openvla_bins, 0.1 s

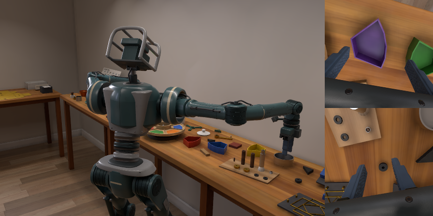R 575 198 1381, -2 96 26, 69 -18 71, 46. L -192 30 2117, -1 97 25, -59 -20 78, 101. Base. Camera 1530, 0 -97 -25

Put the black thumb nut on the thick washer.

139 141 120 128 131 128 106 128 128 128 128 128 128 233 128 128 128
